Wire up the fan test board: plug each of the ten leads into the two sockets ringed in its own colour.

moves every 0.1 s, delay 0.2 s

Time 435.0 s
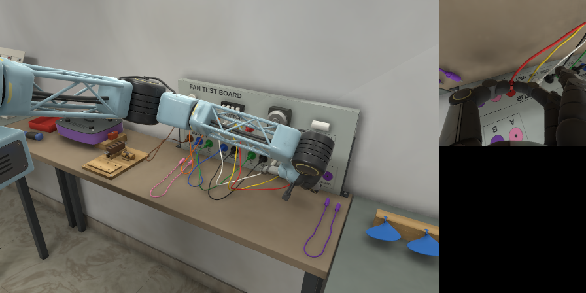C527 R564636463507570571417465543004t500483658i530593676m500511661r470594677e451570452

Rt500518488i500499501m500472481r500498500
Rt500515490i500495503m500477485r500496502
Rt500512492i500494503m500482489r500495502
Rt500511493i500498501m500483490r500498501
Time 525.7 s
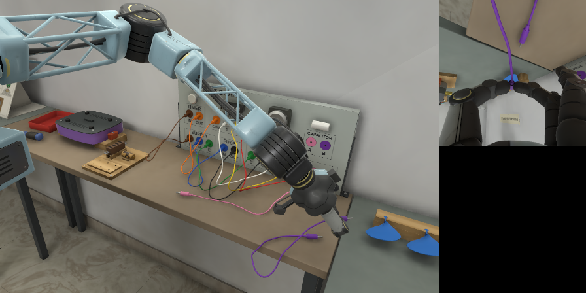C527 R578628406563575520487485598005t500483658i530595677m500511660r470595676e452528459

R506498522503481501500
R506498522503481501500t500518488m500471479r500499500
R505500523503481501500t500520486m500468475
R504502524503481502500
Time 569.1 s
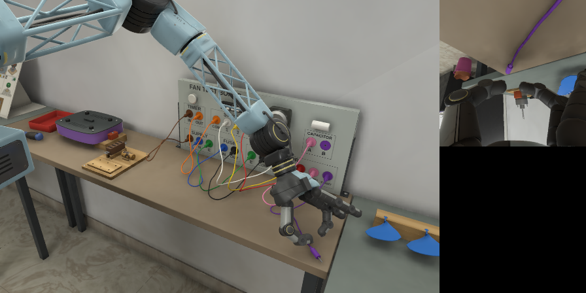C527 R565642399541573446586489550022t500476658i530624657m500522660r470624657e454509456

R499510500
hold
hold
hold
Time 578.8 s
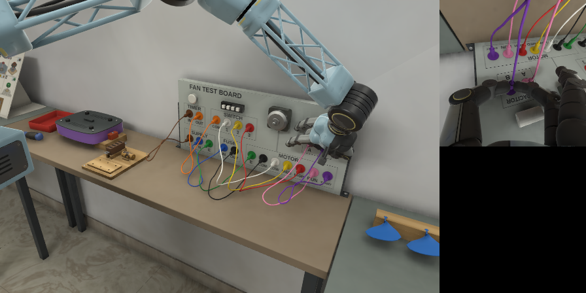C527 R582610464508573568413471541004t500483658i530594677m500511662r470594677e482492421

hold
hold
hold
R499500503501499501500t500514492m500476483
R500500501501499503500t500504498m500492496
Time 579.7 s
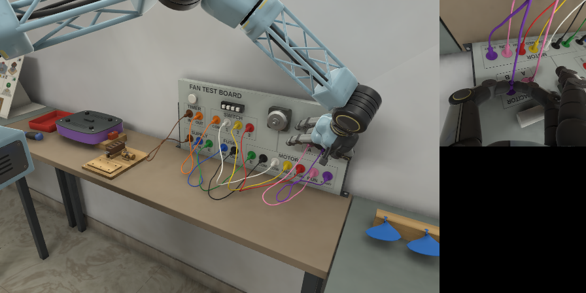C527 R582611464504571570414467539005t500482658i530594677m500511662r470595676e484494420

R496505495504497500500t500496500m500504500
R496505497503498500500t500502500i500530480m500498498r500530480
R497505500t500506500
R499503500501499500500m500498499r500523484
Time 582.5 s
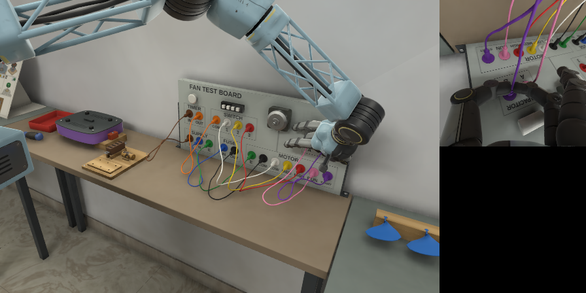C527 R581614465501567574414463534000t500486655i530599674m500508658r470603672e487499417

R499499501t500491503i500513490r500511491
R498500498m500504500r500511491
R497499496t500499500r500512490
R497498495r500508493
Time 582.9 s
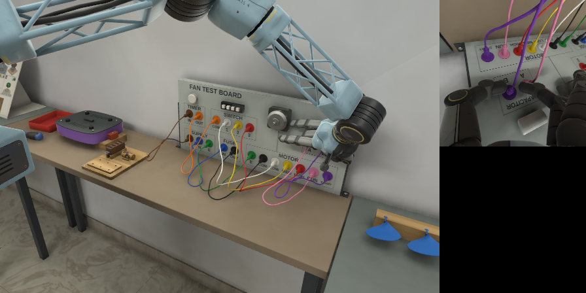C527 R582613465500567574413463533023t500475658i530623658m500522660r470618663e488499416

R497494492
R497489488r500502498
R494485486499501499500
R490482486498501498500t500498500m500502500r500502498
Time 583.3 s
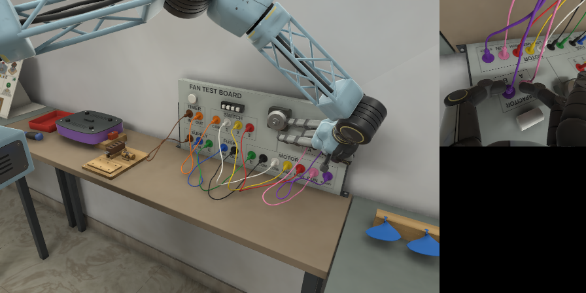C527 R581612463500567574413463533023t500476658i530625657m500522660r470623658e487498416

R480476486496502496500t500495500m500506500
R472470485495503494500t500498500m500502500
R462468493494504492500t500496500m500504500
R456472502494504492500t500494500m500505500
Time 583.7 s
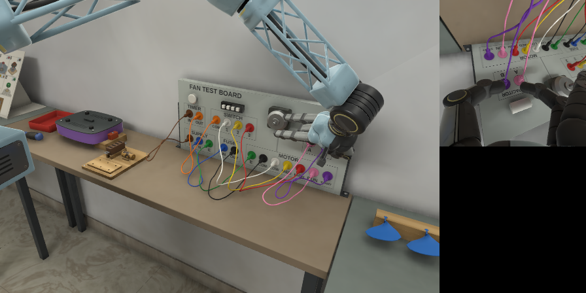C527 R576604457505569572413468537028t500473658i530625657m500525660r470623658e483487417

R453478513494504493500t500491500m500509500
R453482519495504494500t500489505m500510505
R453484522496503494500t500488511m500511511
R454486522496503494500t500489513m500511514e452469516
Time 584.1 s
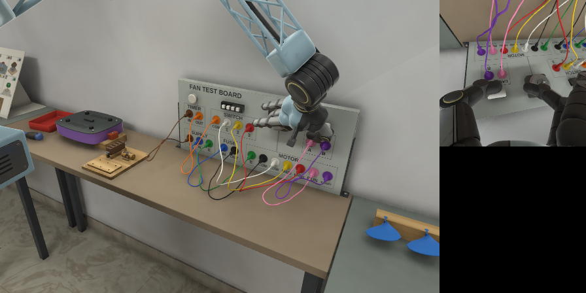C527 R558593458517573566412481544042t500467658i530625657m500532660r470623659e465465423

R462488518496503495500t500492511m500508511
R472491514497502497500t500496507
R486495507
hold
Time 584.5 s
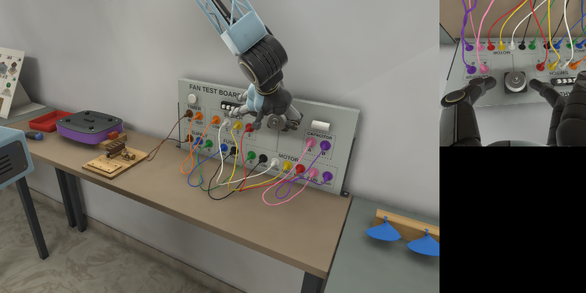C527 R542588466526574561413491549069t500453672i530625657m500546676r470623659e446452429

R500501500500500500500
Rt500500499
R499500500
hold
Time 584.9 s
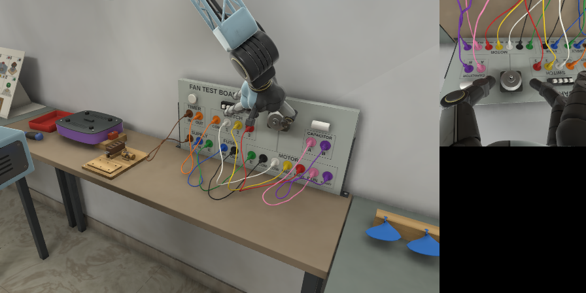C527 R540587467527575561413491549070t500452675i530625657m500546677r470623659e443450429

hold
R494495491499500500500t500496502m500503502
R487489480498500500500t500493502m500507502
R479483468497500500500t500490501m500509501
R474481462496499500500t500489501m500510500
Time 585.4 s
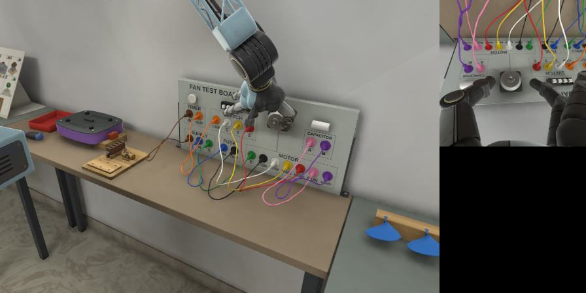C527 R539587466527575561413492549072t500451674i530625657m500547677r470623659e442449429

R473480460495499500500t500488500m500511500
R474480461495500500500t500488500m500512500
R478484466495500500500t500488500m500511500
R483489475t500488500m500511500
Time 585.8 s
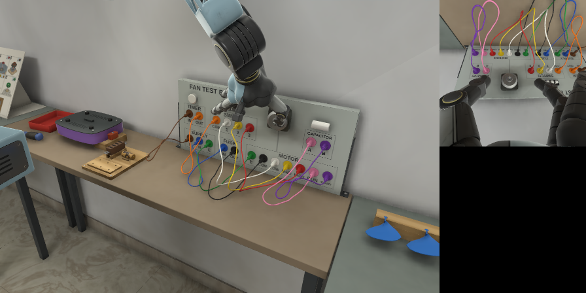C527 R529579451527577557413495549096t500440676i530625657m500559678r470623659e435438421

R491494487t500488500m500511500
R497498496499500501500t500487499m500511499
Rt500488499m500511499
Rt500488500m500511500
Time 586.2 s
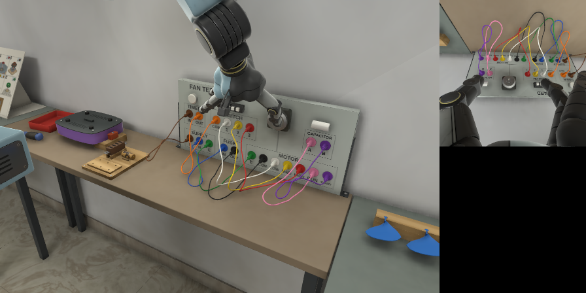C527 R522574441528580554413497549124t500426676i530625657m500573679r470623659e429430414

Rm500511500
Rt500495501
Rt500496500
hold
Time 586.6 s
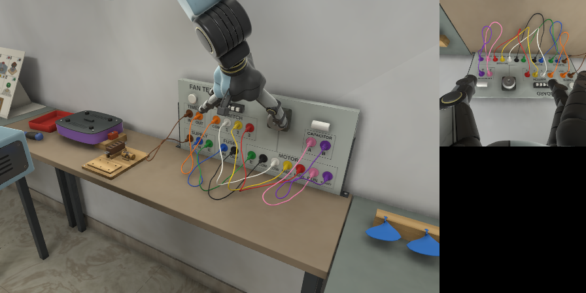C527 R522574441527580553413497549152t500411676i530625657m500588678r470623659e429430414

hold
hold
hold
hold
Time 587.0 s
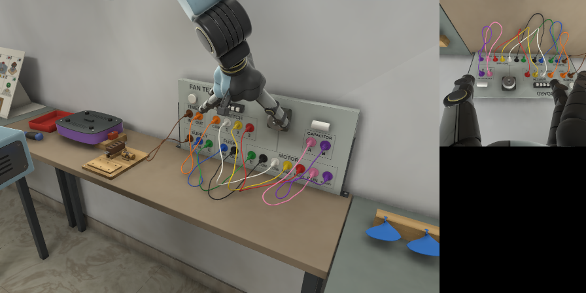C527 R522574441527580553413497549152t500407676i530625657m500591678r470623659e429430414

hold
hold
hold
hold
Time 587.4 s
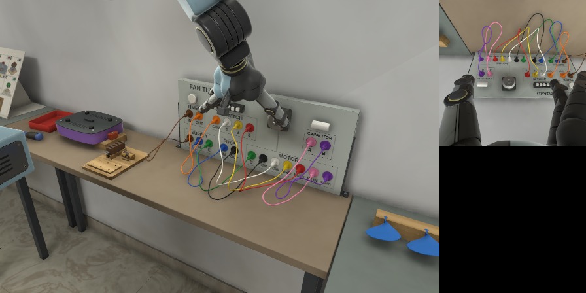C527 R522574441527580553413497549152t500407676i530625657m500591678r470623659e429430414

hold
hold
hold
hold
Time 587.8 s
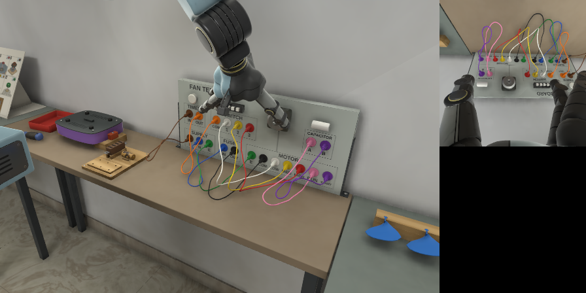C527 R522574441527580553413497549152t500407676i530625657m500591678r470623659e429430414

done
